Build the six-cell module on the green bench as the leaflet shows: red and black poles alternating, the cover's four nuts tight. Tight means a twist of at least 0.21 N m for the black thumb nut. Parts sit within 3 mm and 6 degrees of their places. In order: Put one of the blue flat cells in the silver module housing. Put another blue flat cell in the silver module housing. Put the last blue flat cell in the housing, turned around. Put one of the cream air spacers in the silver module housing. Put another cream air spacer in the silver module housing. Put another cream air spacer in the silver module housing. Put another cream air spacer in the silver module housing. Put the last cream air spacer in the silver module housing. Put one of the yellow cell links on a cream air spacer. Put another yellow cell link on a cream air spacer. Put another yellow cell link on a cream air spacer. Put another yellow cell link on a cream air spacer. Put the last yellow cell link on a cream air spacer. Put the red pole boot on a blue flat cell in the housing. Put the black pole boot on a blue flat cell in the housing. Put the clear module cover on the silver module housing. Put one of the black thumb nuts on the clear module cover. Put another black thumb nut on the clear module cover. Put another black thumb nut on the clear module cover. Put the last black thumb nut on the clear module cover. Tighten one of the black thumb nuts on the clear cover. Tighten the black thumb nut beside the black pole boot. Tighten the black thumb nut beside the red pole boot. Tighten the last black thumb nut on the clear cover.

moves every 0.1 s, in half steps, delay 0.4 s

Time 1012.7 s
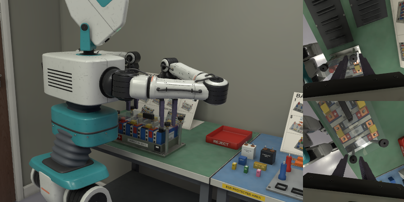C513 R520609582500600500596500529031e556554517 L477609647500600500571501570033e409545679

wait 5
R500500502500536500500e500490502 L502500500500536500500
R500500502500576500500 L502500500500574500500
R500500500500596500500 L502500500500594500500
R500500500500604500500 L502500500500604500500
R500500500500606500500 L502500500500608498500
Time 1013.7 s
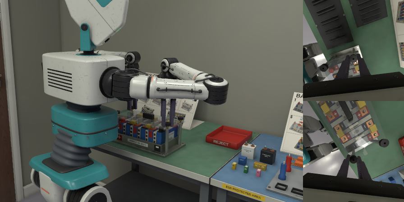C513 R520609582500600500598500518025e556553517 L477609647499600500579501562027e409545679

R500500500500608500500 L502498500500610500500
R500500500500608500500e500492502 L502498500500610500500
R500500500500608500500 L502498500498608498500
R500500500500608500500 L502498500498608500500
R500500502500610500500 L502498500498608500500
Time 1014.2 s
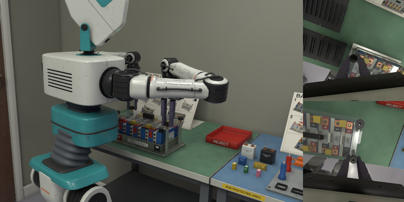C513 R520609582500600500570500428025e556553517 L477609647499600500595501469027e409547679

R500498502500610500500e498490502 L502498500500608498500
R500498502500608500500 L504498500500608498500e498496500
R500498502500608500500 L504498500498608500500
R500498502500608500500 L504498500498610500500
R500498502500608500500 L504498498498610498500
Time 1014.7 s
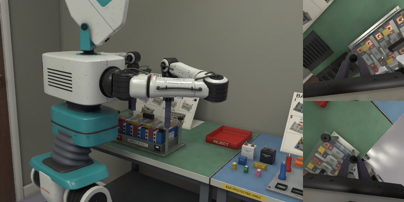C513 R520609582500600500473500404025e556551517 L477609647499600501522501402027e409549679

R500498502500608500500 L504498498498608498500
R500498502500608500500e500490500 L504498498498608498500
R500498502500610500500 L502498498498608500500
R500498502500610500500 L502498498498608500500
R500498502500608500500 L502498498498610500500
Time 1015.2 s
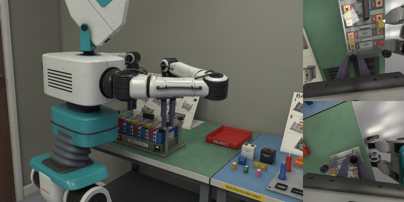C513 R520609582500600500404500474025e556551517 L477609648499600501427500432027e409549679

R500498502500608500500 L502498498498610500500
R500498502500608500500e500490498 L502498498498608500500e500498502
R500498502500608500500 L502498498498608500500
R500498502500608500500 L502498498500608500500
R500498502500600500500 L502498498500600500500
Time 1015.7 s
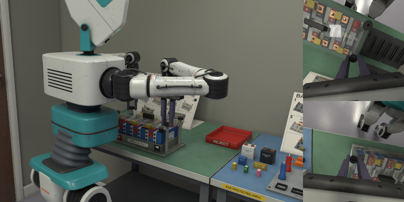C513 R520609582500600500428500570025e556549517 L477609648500600500404500529027e409551679

R502498502500584500513 L502498498500584500511
R502498502500550500500 L502498498500550500500
R500498502500518500500
L500498498500502500500
hold
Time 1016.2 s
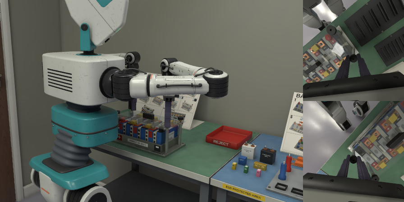C513 R520609582500600499515501599025e556548517 L477609648500600500467500595027e409551679

L500500500
hold
hold
R502500498500494500500 L500500500500494500500
R502500498500464500500e500496496 L500500500500464500500
R500500500500428500500 L500500500500428500500
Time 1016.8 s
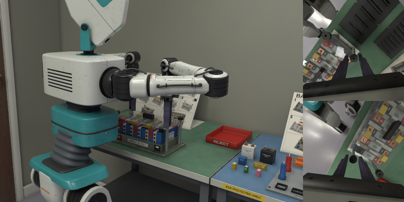C513 R520608582500600500523500597038e556548517 L477609647500600500475500597038e410551679

R498500502502406500500 L500500500500406500500
R500500500502396500500 L500500500500396500500
R500500498500392500500 L500500500500392500500e498490500
R500500500500392500500e500502500 L500500500500392500500
R500500502500392500500 L500500502500392500500
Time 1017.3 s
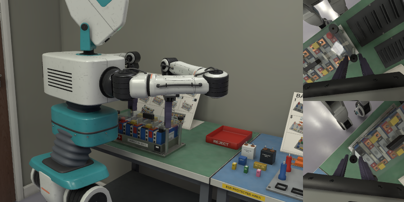C513 R520608582500600500476500597038e556548517 L477609647500600500433500575038e410551679

R500500500500392500500 L500500500500392500500
R500500500500392500500 L500500500500392500500
R500500500500392500500e500498500 L500500500500392500500
R500500500500392500500 L500500500500392500500
R500500500500392500500 L500500500500392500500
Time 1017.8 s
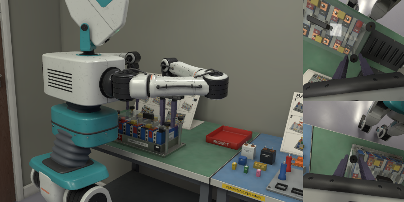C513 R520608582500600500404500529038e556550517 L477609647500600500402500481038e410550679

R500500500500392500500 L500500498500392500500
R500500500500392500500 L500500500500392500500
R500500500500390500500e500502500 L498500500500392500500
R500500500500390500500 L498500500502392500500
R500500500500392500500 L500500500502392500500
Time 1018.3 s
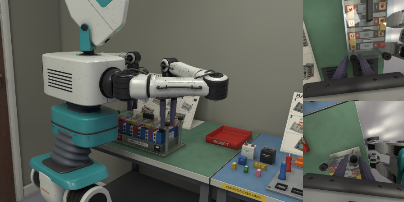C513 R520608582500600500434500425038e556551517 L477609647499600500476500403038e410549679

R500502500500392500500 L502500500500392500500e498490500
R500500500500392500500 L500500500500390500500
R500500500500392500500e502500500 L500498500500390500500
R500500500500392500500 L500500500500392500500
R500500500500392500500 L500500500500392500500
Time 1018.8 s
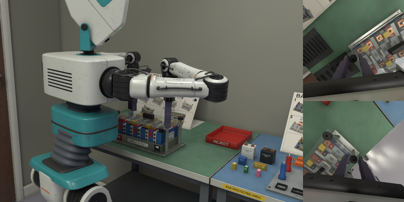C513 R520609582500600500521500402038e556552517 L477609647499600500564500423038e409548679

R500500500500392500500 L500500500500392500500
R500500500500394500500e500498502 L500500500500394500500
R500500500500402500500 L500500500500402502500
R500500500500414500477 L500500500500414502477
R500500500500448500500 L500500500500448500500
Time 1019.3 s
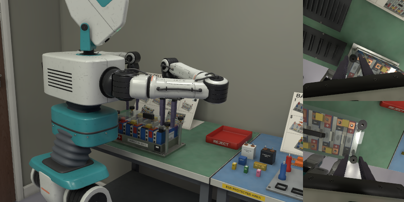C513 R520609582500600500598500479038e556553517 L477609647500600500596500527038e409546679

R502500500
hold
hold
hold
hold
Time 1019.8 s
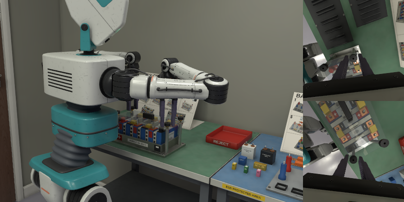C513 R520609582499600500596501529030e556554517 L477609647500600500571500570026e409546679

hold
R502500500500538498500 L500500500500536500500
R502500500500576498500 L500500500500576500500
R500500500500594500500 L500500500500596500500e500498500
R500500500500604500500 L500500500500604500500
R500500500500608500500e500490500 L502500500500608500500
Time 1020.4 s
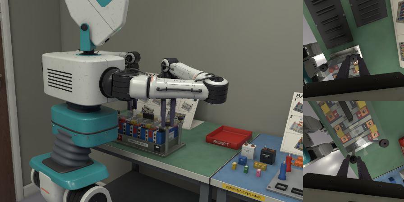C513 R520609582500600500598500518026e556554517 L477609647500600500579500562025e409546679

R500500500500608500500 L502500500500608500500
R500500500500608500500 L502500500500608500500
R500500500498608500500 L502500500500608500500
R500500500498608500500 L502500500500608500500
R500500500500608500500e500490500 L504500500500608500500e502506500
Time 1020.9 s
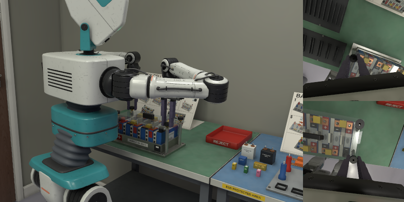C513 R520609582500600500570500428026e556552517 L477609647499600500595501469025e409547679

R500500500500608500500 L504500500500608500500
R498500502500610500500 L504500500500610500500
R498500502500610500500 L504500500498610500500
R500500502500608500500 L504500500498608500500
R500500502500608502500e498490500 L504500498500608498500
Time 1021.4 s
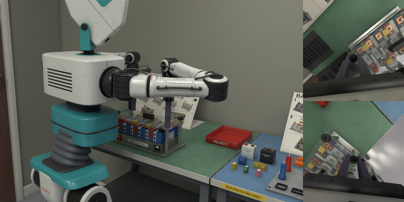C513 R520609582500600500474500403026e556551517 L477609647499600500522501402025e409548679

R500500502500608500500 L504500498498608498500e498496500
R500500502500608500500 L504500498498608500500
R500500502502608500500 L504500498498610500500
R500500502502608500500 L504500498498610500500
R500500502500608500500 L502500498498608500500
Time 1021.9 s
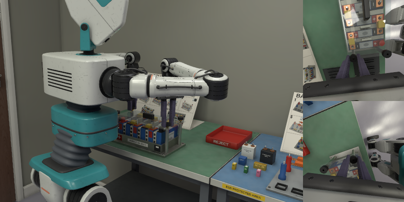C513 R520609582500600499403500474026e556550517 L477609648500600501427500432025e409549679

R500500502500610500500 L502500498498608500500
R502500502500610500500e500488496 L502500498498608500500
R502500502500608500500 L502500498498610500500
R502500502500606498500 L502500498498608500500
R502500502500600498500 L502500498500600500500
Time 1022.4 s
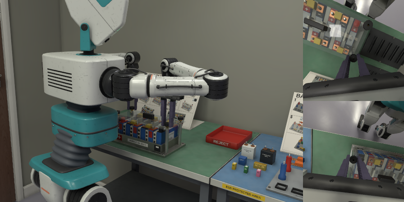C513 R520609582500600500428500570026e556550517 L477609648500600501404500528025e409550679

R502500502500586500512 L500498498500584500513
R502500502500550500500 L500500498500550500500
hold
R502500500500502498500 L500500498500502500500
hold
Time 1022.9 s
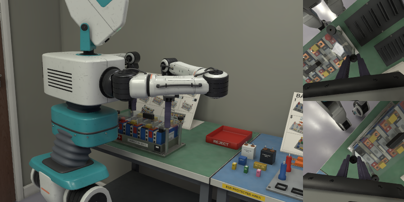C513 R520609582500600500515500599026e556548516 L477609648500600500467500595025e409552679

R500500500500500500500
hold
hold
R500500500500494500500 L500500502500494500500
R500500500500462500500 L500500502500464500500
R500500500500428500500 L500500500500428500500e498490500
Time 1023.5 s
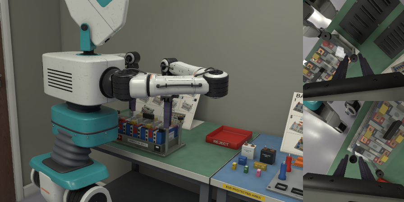C513 R520609582500600500523500597038e556548516 L477609647500600500475500597038e409552679

R500500500500408500500e500500500 L500500500500406500500
R500500498500396500500 L500500500500396500500
R500500500500392500500 L500500500500392500500
R500500500500392500500 L500500500500392500500
R500500500500392500500e500498500 L500500500500392500500
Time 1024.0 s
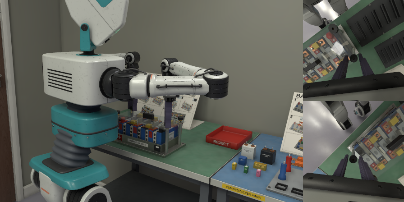C513 R520609582500600500467500594038e556548517 L477609647500600500426500567038e409550679

R500500500500392500500 L500500500500392500500
R500500500500392500500 L500500500500392500500
R500500500500392500500 L500500500500392500500
R500500500500392500500 L500500500500392500500
R500500500500392500500 L500500500500392498500
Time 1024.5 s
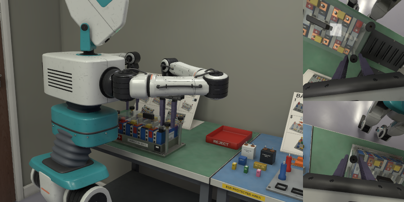C513 R520609582500600500404500529038e556549517 L477609647500600501402500481038e410550679

R500500500500390500500e500500498 L500500500500392498500e498490500
R500500500500390500500 L500500500500392500500
R500500500500392500500 L500500500500392500500
R500500500500392502500 L500500500500392500500
R500500500500392500500 L500500500500390500500
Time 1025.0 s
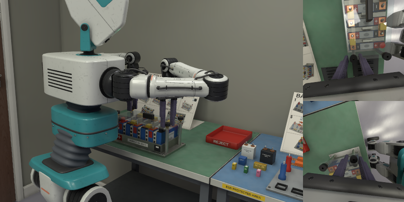C513 R520609582500600500434500425038e556551517 L477609647500600500476500403038e409549679

R500500500500392500500e498498500 L500500500500390500500
R500500500500392500500 L500498500500392500500
R500500500500392500500 L500498500500392500500
R500500500500392500500 L500500500500392500500
R500500500500392500500 L500502500500392500500e498492500
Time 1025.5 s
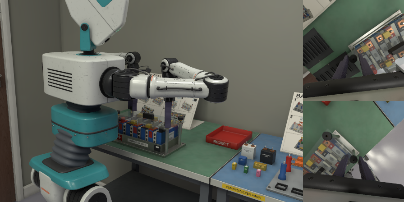C513 R520609582500600500531500405038e556552517 L477609647500600500572500431038e409548679

R500500500500392500500 L500500500500392500500
R500500500500394500500 L500500500500394502500
R500500500500400500500e500496502 L500500500500402502500
R500500500500414500477 L500500500500414500477
R502500500500450500500 L500500500500448500500
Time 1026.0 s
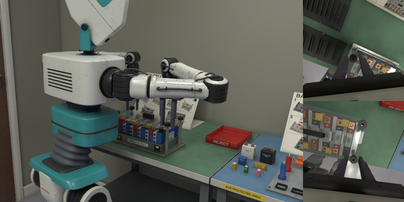C513 R520609582500600500595500469038e556553517 L477609647500600500599500517038e409546679

R500502500500484500500
hold
hold
hold
hold
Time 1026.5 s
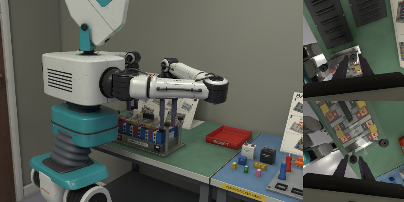C513 R520609582499600500596501529027e556553517 L477609647500600500571501570032e409546679

hold
R502500500500536498500 L500500500500536500500
R502500500500576498500 L500500500500576498500e498498500
R500500500500596498500 L500500500500596498500
R500500500500604500500 L500500502500604500500
R500500500500606500500 L502500502500608500500
R500500500500608500500e500494500 L502500502500608498500
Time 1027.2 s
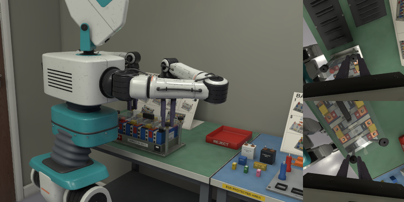C513 R520609582500600500600500501027e556553517 L477609647499600499588501547027e409546679

R500500500500608500500 L502500502500608498500
R500500500500608500500 L502500502500608500500
R500500500500610500500e500494500 L504500502500608500500
R500500500500610500500 L504500500500608498500
R498500500500608500500 L504500500498608498500
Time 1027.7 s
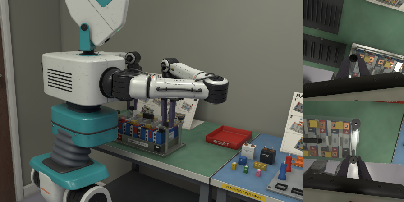C513 R520609582500600500562500422027e556552517 L477609647499600500591501459027e409547679

R498500502500608500500e498494504 L504500500498608498500
R498500502500608500500 L504500500498608498500
R498500502500608502500 L504500500498608498500
R500500502500608502500 L504500498498610498500
R500500502500608500500e500492500 L504500498498610500500
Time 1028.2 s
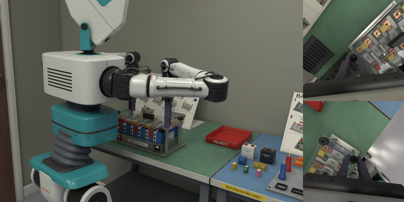C513 R520609582500600500464500407027e556551517 L476609647499600500512501401027e409549679

R500500502500608500500 L504500498498608500500
R500500502500610500500 L504500498498608500500e500500500
R500500502500610500500 L504500498498608500500
R500500502500608500500e500490500 L502500496498610500500
R500500502500608500500 L502500496498610500500
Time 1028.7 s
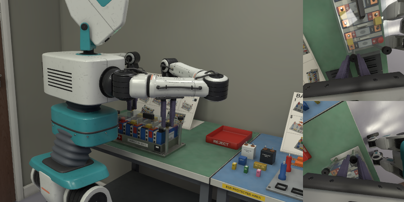C513 R520609582500600500400500494027e556550517 L477609648500600501414500448027e409550679

R502500502500608500500 L502500496498608500500
R502500502500608500500 L502500496498608500500
R502500502500608500500 L502500496498608500500
R502498502500600500500e500492498 L500500498498600500500
R502498502500586500511 L500500498498586500512
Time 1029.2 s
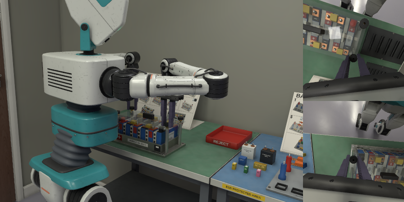C513 R520609582500600500436500577027e556549517 L477609648500600501408500538027e409551679

R502500502500552500500 L500500498500550500500
L500500498500516500500
hold
hold
hold
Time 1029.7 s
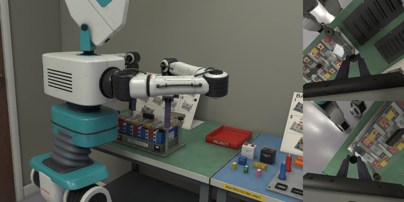C513 R520609582500600500522500598027e556548516 L477609648500600500474500596027e409552679

hold
hold
R500500500500494500500 L500500500500494500500
R500500500500464500500 L500500500500464500500e498490500
R500500500500428500500 L500500500500430500500
R500500500500406500500 L500500500500406500500
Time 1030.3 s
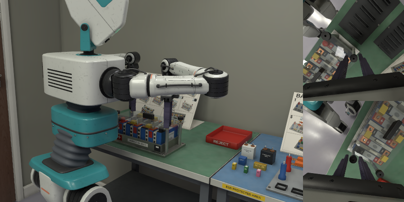C513 R520609582500600500523500597038e556548517 L477609647500600500475500597039e409552679

R500500500500396500500e502500496 L500500500500396500500
R500500498500392500500 L500500502500392500500
R500500498500392500500 L500500500500392500500
R500500500500392500500 L500500500500392500500
R500500500502392500500 L500500500500392500500
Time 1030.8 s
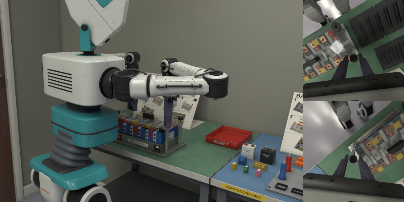C513 R520609582500600500466500594038e556549517 L477609647500600500426500568039e409551679

R500500500502392500500e498500500 L500500500500392500500
R500500500500392500500 L500500500500392500500
R500500502500392500500 L500500500500392500500
R500500500500392500500 L500500500500390500500
R500500500500392500500e500498500 L500500500500390498500e496488500
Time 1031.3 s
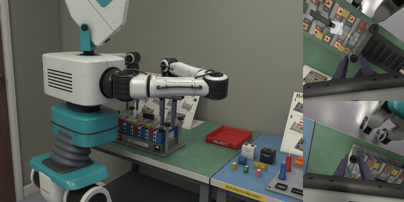C513 R520609582500600500400500508038e556550517 L477609647500600500408500461039e410550679

R500500500500392500500 L500500500500392498500
R500500500500392500500 L500500500500392500500
R502500500500392500500 L500500500500392500500
R502500500500392500500 L500500500500392500500
R500500500500392500500 L500500500500392500500
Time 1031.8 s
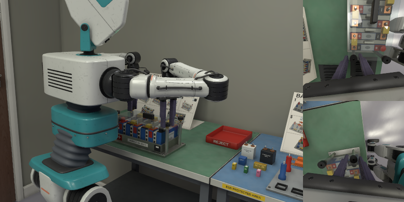C513 R520609582500600500434500425038e556551517 L477609647500600500477500403039e409548679

R500500500500392500500e500500502 L500500500500392500500
R500500500500390500500 L500500500500392500500
R500500500500392500500 L500500500500392500500
R500500500500392500500 L500500500500392502500
R500500500500392500500e500500502 L500500500500392502500
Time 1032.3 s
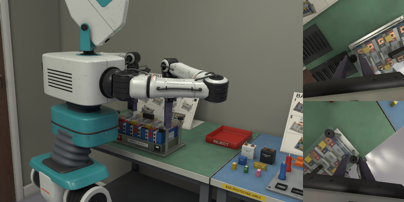C513 R520609582500600500531500405038e556552517 L477609647500600500572500431039e409548679

R500500498500394500500 L500500500500392500500
R500500500500400500500 L500500500500400500500e496488500
R500500500500414498477 L500500500500416500476
R500500500500450498500 L500500500500450500500
R500502500500484500500
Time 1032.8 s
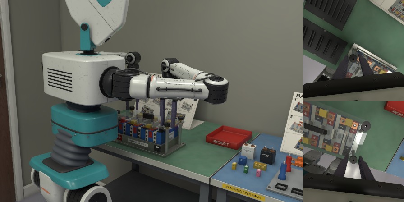C513 R520609582499600500599501488038e556553517 L477609647500600500593500536039e409547679

L500500500500498500500
R500500500
hold
hold
hold
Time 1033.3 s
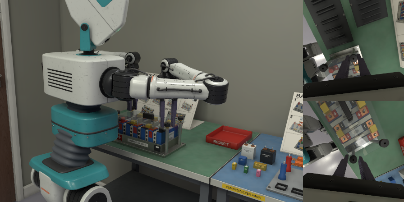C513 R520609582500600500596500529026e556554518 L477609647500600500571500570027e409545679

R500500500500536500500 L500500500500538500500
R500500500500576500500 L500500500500576500500
R500500500500596500500e500490498 L500500500500594500500
R500500500500604500500 L500500500500604500500
R500500500500606500500 L502500500500608500500
R500500500500608500500 L502500502500608500500
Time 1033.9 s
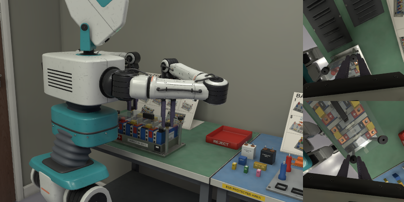C513 R520609582500600500600500492025e556554517 L477609647500600500592500539027e409546679

R500500500500608500500 L502500502500608500500
R500498500500608500500e502492502 L502500502500608500500
R500498500500608500500 L502500500500608500500
R500498502500608500500 L504500500500608500500
R500498502498608500500 L504500500500608500500
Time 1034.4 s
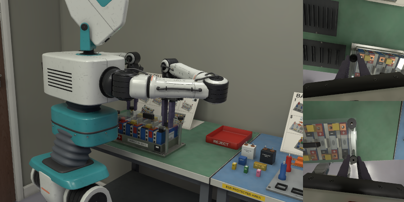C513 R520609582500600500554500416025e556553517 L477609647499600500587500450027e409548679

R500498502498610500500e498492504 L504500500500610500500
R500498502500610500500 L504500500500610500500e500498500
R500498502500608500500 L504500500498608498500
R500498502500608500500 L504500498498608498500
R500498502500608500500 L504500498498608500500
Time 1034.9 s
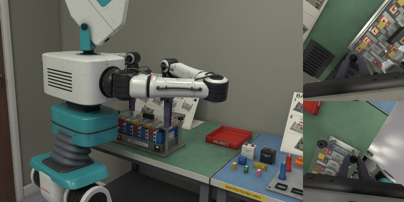C513 R520609582500600500454500411025e556551517 L477609648499600500501500400027e409549679

R500498502500608500500e500490500 L504500498498608500500
R500498502500608500500 L504500498498610500500
R500498502500610500500 L504498498498610500500
R500498502500610500500 L502498498498608500500
R500498502500608500500 L502498496498608500500
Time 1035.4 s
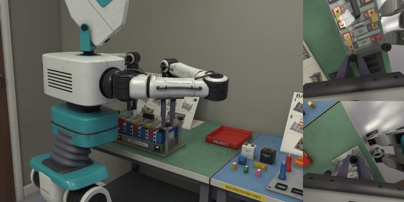C513 R520609582500600500400500494025e556550516 L477609648500600501415500448027e409550679

R500498502500608500500e500492502 L502498496498608500500
R500498502500608500500 L502498496498610500500
R500498502500608500500 L502498498498608500500
R500498502500600502500 L502498498498600500500
R500498502500584500513e500492500 L500498498500584500511
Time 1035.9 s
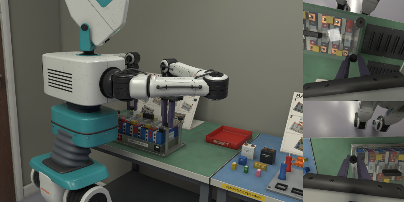C513 R520609582500600500444500583025e556549517 L477609648500600500412500547027e409551679

R500498502500550500500 L500498498500550500500
R500498502500518500500
L500500500500502500500
hold
hold
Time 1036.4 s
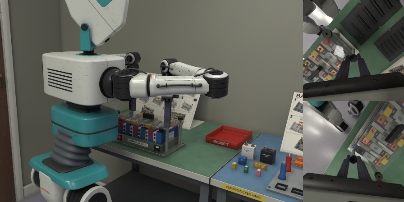C513 R520609582500600500522500598025e556548517 L477609647500600500474500597037e410552679

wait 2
R500500498500494500500 L500500500500494500500
R500500498500466500500 L500500500500464500500e498492500
R500500500500436500500 L500500500500428500500
R502500500500418500500 L500500500500406500500
R502500500500408500500 L500500500500396500500
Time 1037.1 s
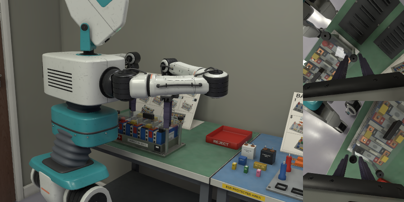C513 R520609582500600500518500598038e556548517 L477609647500600500469500595038e410552679

R500502500500404500500e500502500 L500500500500394500500
R500500500500402500500 L500500500500392500500
R500500500500402500500 L500500500500392500500
R500500500500404502500 L500500500500392500500
R500500500500404502500e500502498 L500500500500392500500
